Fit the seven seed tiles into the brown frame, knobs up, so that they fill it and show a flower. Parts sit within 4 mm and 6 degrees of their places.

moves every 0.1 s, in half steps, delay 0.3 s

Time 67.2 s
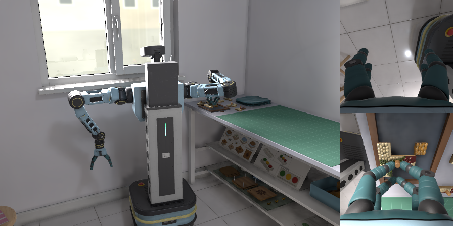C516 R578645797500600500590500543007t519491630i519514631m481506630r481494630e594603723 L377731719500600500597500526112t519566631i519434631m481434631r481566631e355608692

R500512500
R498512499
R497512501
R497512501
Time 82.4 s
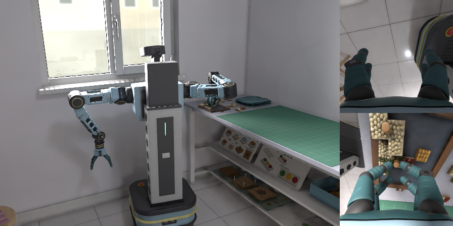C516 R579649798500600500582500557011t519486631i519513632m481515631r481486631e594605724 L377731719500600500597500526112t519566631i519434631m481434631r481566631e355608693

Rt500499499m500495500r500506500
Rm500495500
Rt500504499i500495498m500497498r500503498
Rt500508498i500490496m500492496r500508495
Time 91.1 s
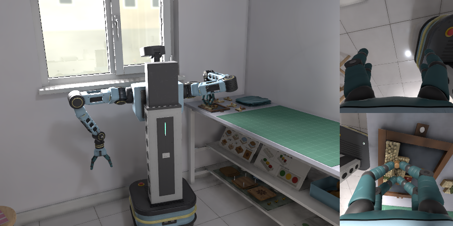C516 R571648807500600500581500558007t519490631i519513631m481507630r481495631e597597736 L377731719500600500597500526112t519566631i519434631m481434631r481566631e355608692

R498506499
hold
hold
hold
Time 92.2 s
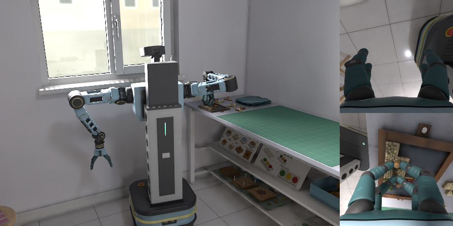C516 R570649807500600500581500558010t519488631i519514631m481508631r481493631e597597736 L377731719500600500597500526112t519566631i519434631m481434631r481566631e355608692

R508466529500518500500t500497500m500506500
R514478552500534500500m500503500
R520488571500548500500
R526496594500562500500e511518591
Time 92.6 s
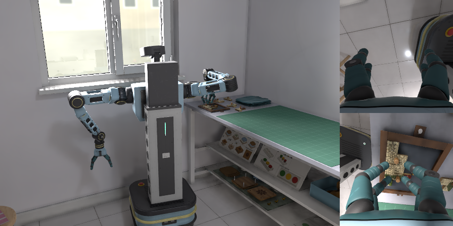C516 R570643808500600500582500558030t519477631i519524631m481520631r481479631e597597737 L377731719500600500597500526112t519566631i519434631m481434631r481566631e355608692

R529500610501572498500
R531502619501578498500
R530506621501580498500
R528510611501572498500
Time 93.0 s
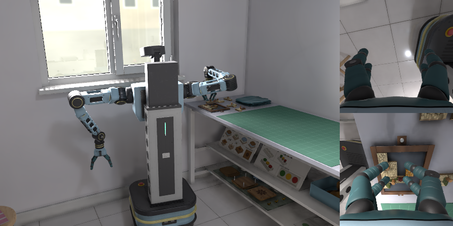C516 R573641818499600499593501538031t519477631i519524631m481523631r481477631e599597747 L377731719500600500597500526112t519566631i519434631m481434631r481566631e355608692

R523516595503562499500
R517522572504546497500
R511524548502534496500
R506522528
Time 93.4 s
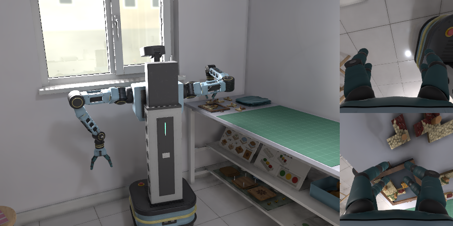C516 R578641837499600499600501496031t519477631i519524631m481523631r481477631e598603766 L377731719500600500597500526112t519566631i519434631m481434631r481566631e355608693

R504516513
R502512505
hold
R501504498
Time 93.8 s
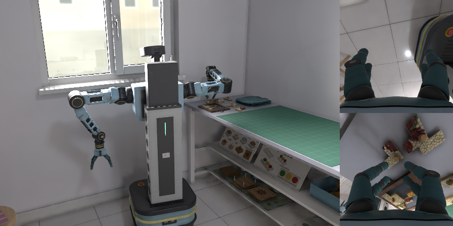C516 R580645846499600499597500475031t519477631i519524631m481523631r481477631e596608774 L377731719500600500597500526112t519566631i519434631m481434631r481566631e355608692

hold
hold
hold
hold
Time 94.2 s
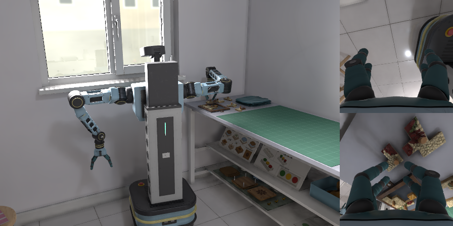C516 R580646847500600499596500474031t519477631i519524631m481523631r481477631e596608775 L377731719500600500597500526112t519566631i519434631m481434631r481566631e355608692

hold
hold
R499498497
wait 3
R499508497t500505500i500495500m500495500r500505500
R497518496502500501500
R497522496t500505500i500495500
R499520497t500505500i500495500m500495500r500505500
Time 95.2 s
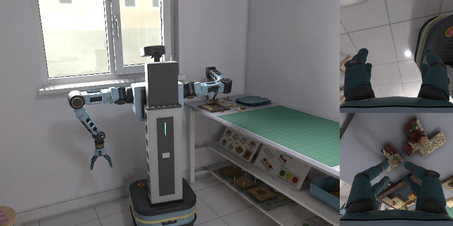C516 R580646847500600500596500474030t519477631i519524631m481523631r481477631e596608774 L377731719500600500597500526112t519566631i519434631m481434631r481566631e355608692

R501514498t500505500i500495500r500505500
Rt500505500i500495500m500496500r500505500
Rt500505500i500495500m500496500r500505500
Rt500505500i500495500m500496500r500505500
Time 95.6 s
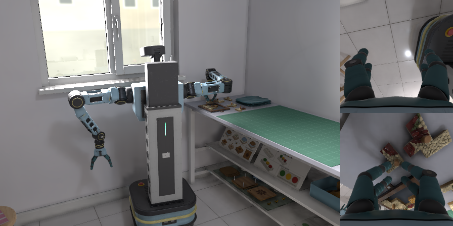C516 R580650847500600500596500474017t519484631i519517631m481517631r481483631e597607773 L377731719500600500597500526112t519566631i519434631m481434631r481566631e355608692

Rt500503500i500495500m500496500r500505500
Rt500499499i500500499m500496500r500505500
Rt500499499i500500499m500496500r500505500
Rm500496500r500505500
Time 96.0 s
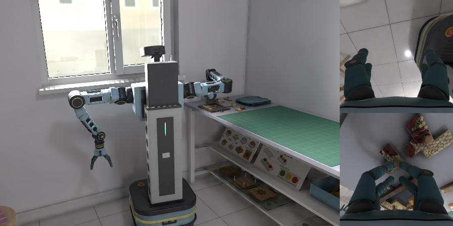C516 R580650847500600500596500474009t519489631i519513632m481513631r481488631e597607773 L377731719500600500597500526112t519566631i519434631m481434631r481566631e355608692

Rm500495500r500504500
Rm500495500
Rt500502499i500495498m500496498r500504498
Rt500505498i500490496m500492495r500509495
Rt500506498i500490496m500492495r500510495
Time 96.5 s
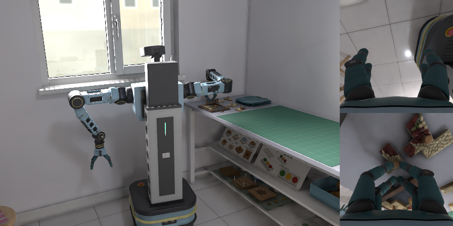C516 R580650847500600500596500474010t519487631i519514631m481508631r481494631e597607773 L377731719500600500597500526112t519566631i519434631m481434631r481566631e355608692

Rt500504499i500493498m500494497r500507497
Rt500503499i500495499m500495498r500505498
Rt500501499i500498499m500498499r500502499
Rt500499500i500501500m500501500r500499500
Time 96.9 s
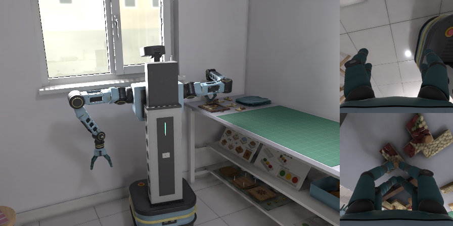C516 R580650847500600500596500474007t519488630i519512630m481507630r481495631e597607773 L377731719500600500597500526112t519566631i519434631m481434631r481566631e355608692

Rt500497500i500503500m500503500r500497500
Rt500495500i500505500m500505500r500495500
Rt500491500i500508500m500511500r500487500
Rt500495500i500505500
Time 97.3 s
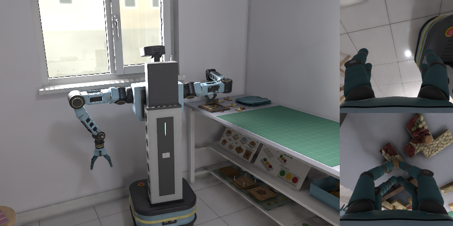C516 R580650847500600500596500474010t519487630i519513631m481508631r481494631e597607773 L377731719500600500597500526112t519566631i519434631m481434631r481566631e355608692

hold
Rr500496500
hold
hold
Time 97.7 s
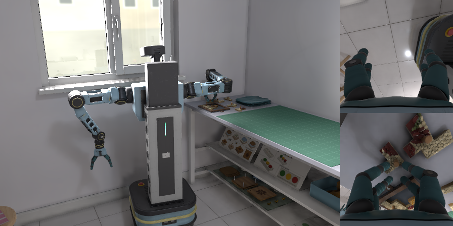C516 R580650847500600500596500474023t519480630i519519631m481518631r481483631e597607773 L377731719500600500597500526112t519566631i519434631m481434631r481566631e355608692

R500500500t500503500i500495500m500496500r500505500
R501500503
Rt500503500m500496500r500505500
Rt500503501i500495500m500496500r500505500
Rt500503500i500495500m500496500r500505500
Rt500504500m500496500r500505500
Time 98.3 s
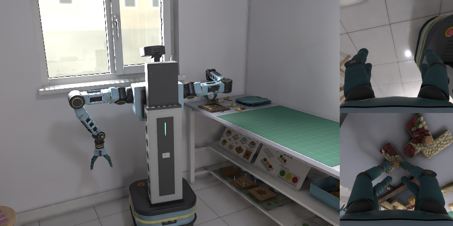C516 R580651847500600500596500474018t519482630i519517631m481517631r481484631e597607773 L377731719500600500597500526112t519566631i519434631m481434631r481566631e355608692

Rt500505500i500495500m500496500r500505500
Rt500500501i500499500m500496500r500505500
Rt500499500m500496500r500505500
Ri500500499m500496500r500504500
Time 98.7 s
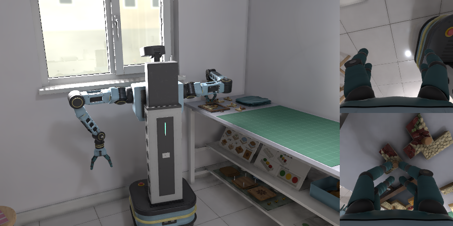C516 R580651847500600500596500474010t519485631i519512631m481513631r481489631e596608773 L377731719500600500597500526112t519566631i519434631m481434631r481566631e355608692

Rm500496500
Rm500495500
Rt500504499i500495499m500496499r500505498
Rt500507498i500490497m500492496r500510495
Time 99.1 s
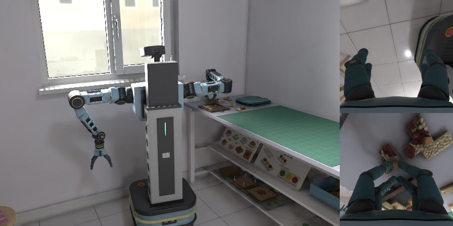C516 R580651847500600500596500474011t519485631i519512631m481508631r481494632e596608773 L377731719500600500597500526112t519566631i519434631m481434631r481566631e355608692

Rt500508497i500488495m500490494r500513493
Rr500512494
Rt500508497i500488495m500490495r500512494
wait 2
R498490499
R500480496
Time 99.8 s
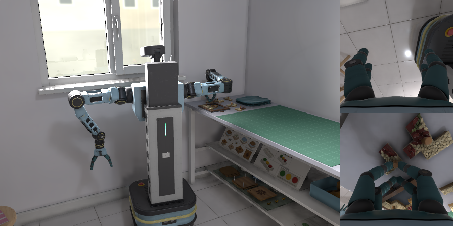C516 R580651847500600500596500474007t519487631i519510631m481507631r481496631e596608773 L377731719500600500597500526112t519566631i519434631m481434631r481566631e355608692

R503464481
R509452460
R514444429
R520446400e516458405
R526460372500498500500
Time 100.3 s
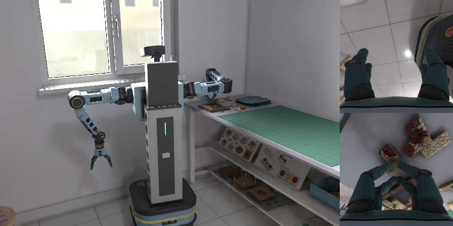C516 R580648847500600500596500474007t519487631i519510631m481507631r481496631e597607773 L377731719500600500597500526112t519566631i519434631m481434631r481566631e355608692

R530478351
R532492339497498501500
R533498337496498503500
R528504350496498503500e460486346
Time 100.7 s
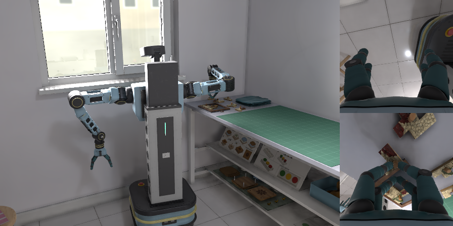C516 R583640833501600501597500474007t519487631i519510631m481507631r481496631e599601760 L377731719500600500597500526112t519566631i519434631m481434631r481566631e355608693

R523508372e459504371
R517514405e465508407
R512518434
R506522463
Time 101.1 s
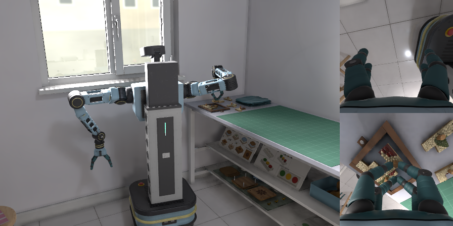C516 R589639809501600501597500475007t519487631i519510631m481507631r481496631e596594733 L377731719500600500597500526112t519566631i519434631m481434631r481566631e355608692

R503522481
R501520494
R501516498
hold
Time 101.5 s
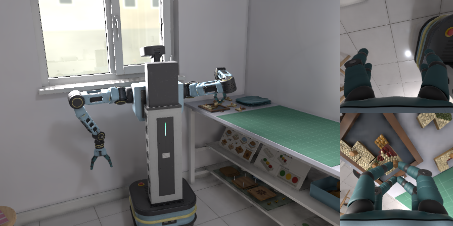C516 R591642796500600501597500476007t519487631i519510631m481507631r481496631e591596720 L377731719500600500597500526112t519566631i519434631m481434631r481566631e355608692

R500506500
R500504500
hold
R500502500
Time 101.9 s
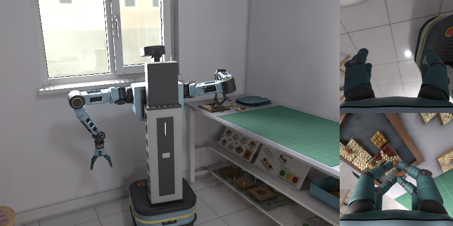C516 R591644795500600500597500476007t519487631i519510631m481507631r481496631e590596719 L377731719500600500597500526112t519566631i519434631m481434631r481566631e355608693

hold
hold
hold
hold
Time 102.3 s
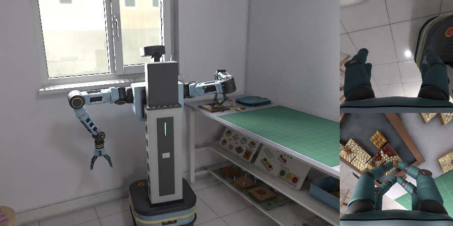C516 R591645795500600500597500476007t519487631i519510631m481507631r481496631e590596719 L377731719500600500597500526112t519566631i519434631m481434631r481566631e355608693

R499500502
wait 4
R502504501500498500500
R502508501
R502510501
R499512502
R499512502
R499512502
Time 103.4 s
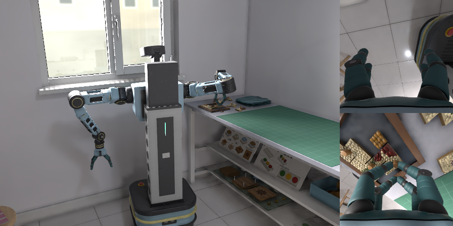C516 R591646795500600500597500476007t519487631i519510631m481507631r481496631e590596719 L377731719500600500597500526112t519566631i519434631m481434631r481566631e355608693

R499512502
R496512503
R495510504
R496508503
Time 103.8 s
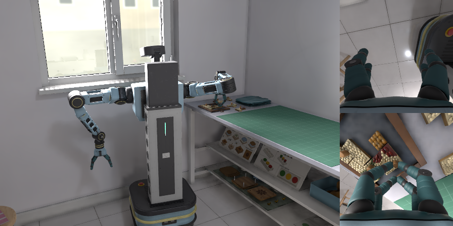C516 R591648795500600500597500476007t519487631i519510631m481507631r481496631e590596719 L377731719500600500597500526112t519566631i519434631m481434631r481566631e355608693

R499504502
hold
hold
R500500500t500503499i500494498m500495498r500506498
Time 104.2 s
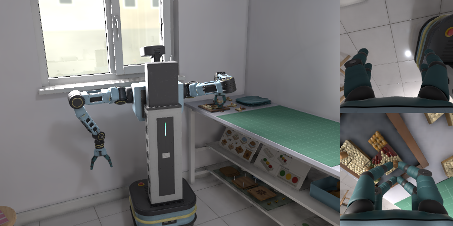C516 R591649796500600500597500476007t519487631i519510631m481507631r481496631e591596720 L377731719500600500597500526112t519566631i519434631m481434631r481566631e355608693

R500496500t500501500i500501500m500499500r500500499
R500490500t500498500i500502500m500502500r500498500
R499482502t500496500i500504500m500504500r500496500
R499470502t500489500i500510500m500513500r500485500
R503462499t500489500i500511500m500514500r500484500
R518460496500496500500t500495500r500487500
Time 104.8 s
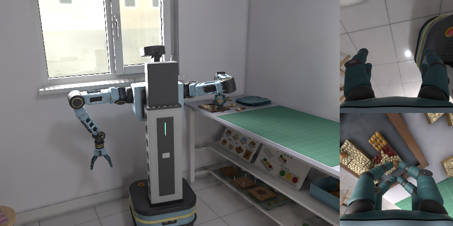C516 R591649796500600500597500476010t519486631i519512631m481508631r481494631e591596720 L377731719500600500597500526112t519566631i519434631m481434631r481566631e355608693

R539466493500494500500
R570478487500488500500e500510496
R598488481500484500500
R626498475500478500500m500501500
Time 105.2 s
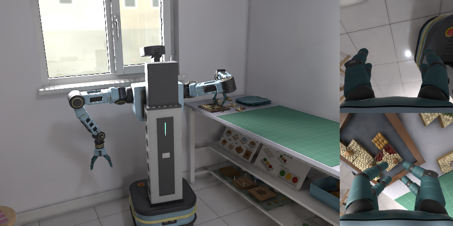C516 R591644796500600500597500477030t519476631i519522631m481521631r481480631e590595720 L377731719500600500597500526112t519566631i519434631m481434631r481566631e355608693

R644502471500476500500
R639510471499476497500
R622516473499478497500
R592520480499484497500
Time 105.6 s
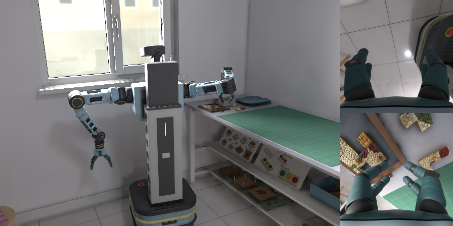C516 R605641793499600500599501485031t519477631i519524631m481523631r481477631e590597719 L377731719500600500597500526112t519566631i519434631m481434631r481566631e355608693

R564522486499488497500
R538522492
R518518496
R507512499
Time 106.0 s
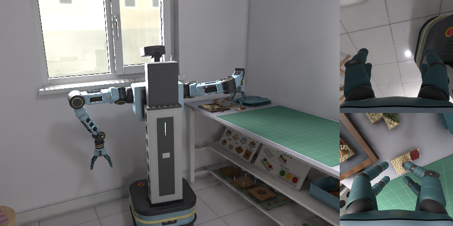C516 R625643789498600500600502497031t519477631i519524631m481524631r481477631e592597722 L377731719500600500597500526112t519566631i519434631m481434631r481566631e355608693

R500508500
hold
hold
hold
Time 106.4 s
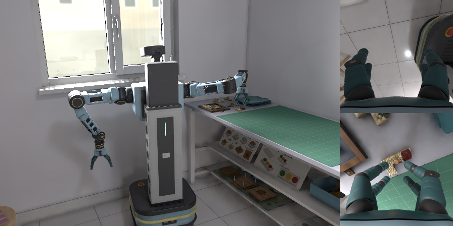C516 R630646788499600500600501500031t519477631i519524631m481524631r481477631e592598722 L377731719500600500597500526112t519566631i519434631m481434631r481566631e355608693

R500500500
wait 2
R500508500t500505500i500495500m500495500r500505500
R499518502e501510498
R499522502t500505500i500495500m500495500r500505500e501510498
R499522502t500505500i500495500m500495500r500505500e500512496
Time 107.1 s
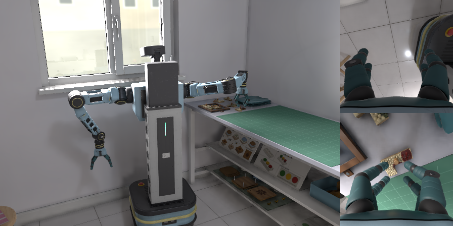C516 R630646788500600500600500500031t519477631i519524631m481524631r481477631e592598722 L377731719500600500597500526112t519566631i519434631m481434631r481566631e355608693

R498516499t500505500i500495500m500495500r500505500
R498510499t500505500i500495500m500495500r500505500
Rt500505500i500495500m500495500r500505500
R500500500501500498500t500505500i500495500m500495500r500505500
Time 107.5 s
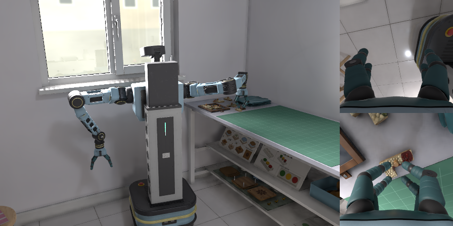C516 R630649789500600500600500500019t519483631i519518631m481518631r481482631e593599722 L377731719500600500597500526112t519566631i519434631m481434631r481566631e355608693

Rt500501500i500497500m500495500r500505500
Rt500499500i500500499m500495500r500505500
Ri500500499m500495500r500505500
Rm500495500r500505500
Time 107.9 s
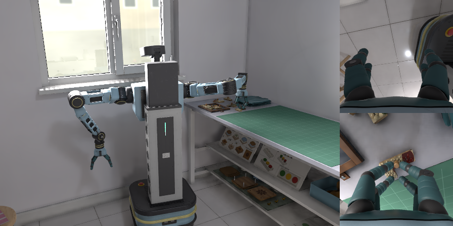C516 R629651788500600500600500500009t519488631i519514632m481512631r481488631e593600722 L377731719500600500597500526112t519566631i519434631m481434631r481566631e355608693

Rt500503499i500496499m500498499r500503499
Rt500507497i500491497m500494496r500507496
Rt500509496i500487495m500490494r500511494
Rt500508497m500490495r500510495
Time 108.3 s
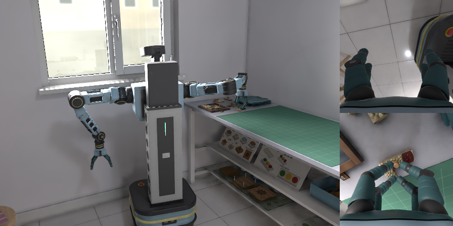C516 R630651788500600500600500500011t519487631i519514631m481507631r481493632e592600722 L377731719500600500597500526112t519566631i519434631m481434631r481566631e355608693

hold
hold
R499492502
R496480503500502500500
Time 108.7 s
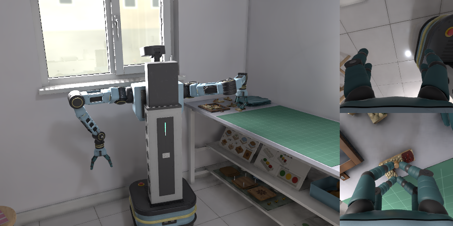C516 R630651788500600500600500500007t519489630i519512631m481506630r481495630e592600722 L377731719500600500597500526112t519566631i519434631m481434631r481566631e355608693

R486464509500512500500
R471452517500526500500
R448446531500548500500
R427448546500566500500
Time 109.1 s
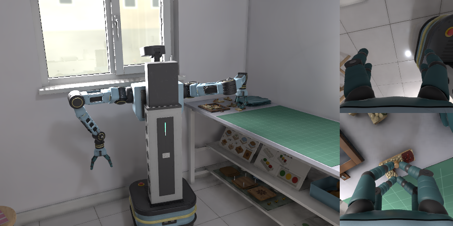C516 R630650789500600500600500499007t519489631i519512631m481506630r481495630e592599722 L377731719500600500597500526112t519566631i519434631m481434631r481566631e355608693

R408462560499584502500e507480526
R395480572499598502500e511484535
R387492579499608502500e515486546
R384498584502612501500e516486556
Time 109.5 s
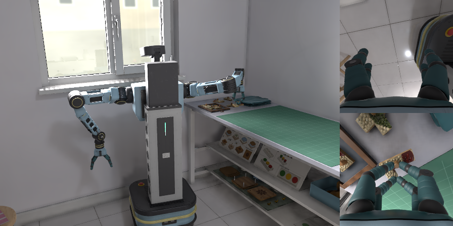C516 R623642793501600500598499478007t519489631i519512631m481506630r481495630e592596723 L377731719500600500597500526112t519566631i519434631m481434631r481566631e355608693

R383500586502614501500e518486570
R388502586502612501500e519490577
R400506576501600503500e516496578
R416510567501586503500
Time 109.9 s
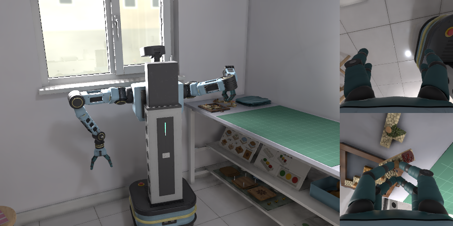C516 R606639804501600500571499430007t519489631i519512631m481506630r481495630e594594730 L377731719500600500597500526112t519566631i519434631m481434631r481566631e355608692

R439516549501564503500
R457518534502544501500
R476520519502526501500
R488520510
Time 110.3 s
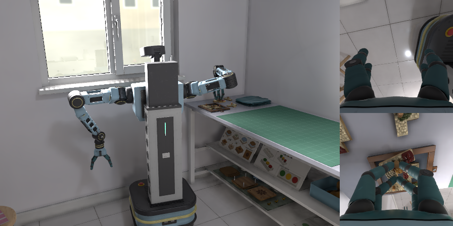C516 R590640817501600499522499403007t519489631i519512631m481506630r481495630e597592742 L377731719500600500597500526112t519566631i519434631m481434631r481566631e355608692

R496518503
R500516500
R500510500
R500508500
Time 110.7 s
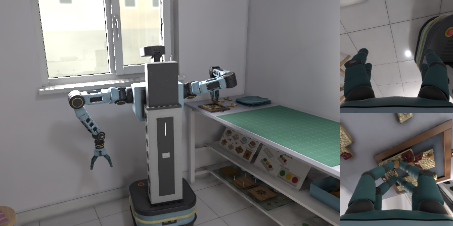C516 R584643821500600500503500400007t519489631i519512631m481506630r481495630e598593747 L377731719500600500597500526112t519566631i519434631m481434631r481566631e355608692

hold
hold
hold
hold
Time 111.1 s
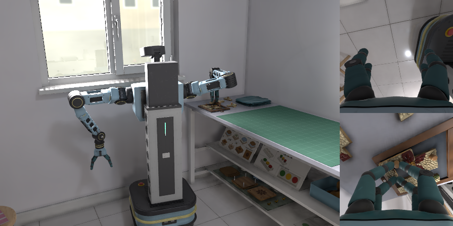C516 R584645822500600500502500400007t519489631i519512631m481506630r481495630e598593747 L377731719500600500597500526112t519566631i519434631m481434631r481566631e355608692

hold
R499500497
R499502497
R499506497
R501510498
R501512498
R501512498
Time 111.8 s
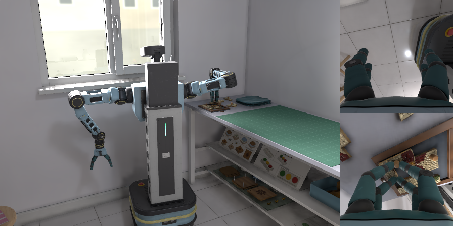C516 R584646821500600500502500400007t519489631i519512631m481506630r481495630e598593746 L377731719500600500597500526112t519566631i519434631m481434631r481566631e355608692

R500512500
R499510502
R499510502
R499508502
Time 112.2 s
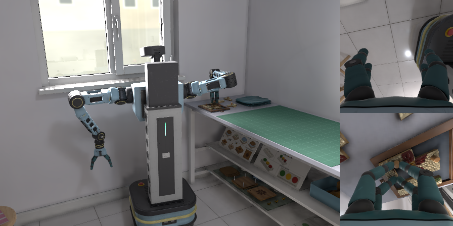C516 R584647821500600500502500400007t519489631i519512631m481506630r481495630e598593746 L377731719500600500597500526112t519566631i519434631m481434631r481566631e355608692

R500506500
hold
hold
hold
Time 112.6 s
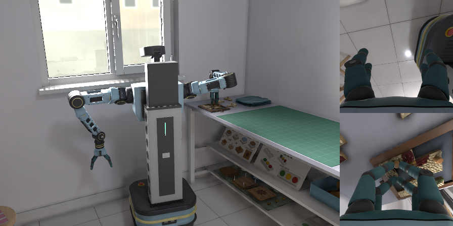C516 R584649822500600500502500400007t519489631i519512631m481506630r481495630e598593747 L377731719500600500597500526112t519566631i519434631m481434631r481566631e355608692

R500498500t500503499i500494498m500495498r500505498
R500494500t500501500i500501500m500501500r500501500
R500488500t500498500i500502500m500502500r500498500
R500480500t500496500i500504500m500504500r500496500
R500470500t500489500i500510500m500512500r500486500
R500462500t500489500i500511500m500514500r500484500
